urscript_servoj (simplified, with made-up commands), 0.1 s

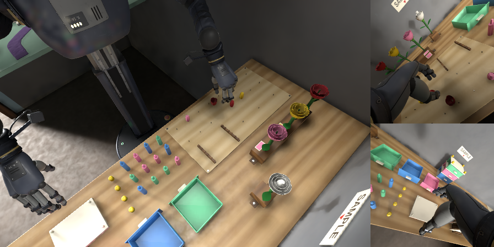R joints 43 82 -63 133 -141 59 -117, 430 -310 214, 0 0 -100, 100 0 0, 96, tips 15 -12 123, 21 106 124, 4 106 125, -13 107 122, -28 104 102. L joints -22 43 -1 128 23 -62 27, 388 310 105, 1 0 -100, -100 2 -1, 38, tips 14 -20 125, 24 -73 126, 6 -73 125, -10 -40 66, -22 -39 59. Torso joints 820. Base. Camera 772 -32 742, -48 21 -85, 54 84 -10
right: servoj([0.7509, 1.4305, -1.1071, 2.3180, -2.4666, 1.0271, -2.0369])
right: rq_move(0)
right: set_thumb([0.015, -0.012, 0.123])
right: set_index([0.021, 0.106, 0.124])
right: set_middle([0.004, 0.106, 0.125])
right: set_ring([-0.013, 0.107, 0.122])
right: set_little([-0.028, 0.104, 0.102])
left: servoj([-0.3888, 0.7507, -0.0132, 2.2329, 0.3991, -1.0880, 0.4766])
left: rq_move(154)
left: set_thumb([0.014, -0.020, 0.125])
left: set_index([0.024, -0.073, 0.126])
left: set_middle([0.006, -0.073, 0.125])
left: set_ring([-0.010, -0.040, 0.066])
left: set_little([-0.022, -0.039, 0.059])
set_torso([0.820])
set_base([0.000, 0.000, 0.0000])

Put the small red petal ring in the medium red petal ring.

right: servoj([0.7512, 1.4286, -1.1071, 2.3165, -2.4669, 1.0284, -2.0378])
left: servoj([-0.5294, 0.7330, 0.0158, 2.2423, 0.3540, -0.9820, 0.4607])
left: set_little([-0.021, -0.039, 0.059])
set_base([0.000, 0.000, -0.0002])
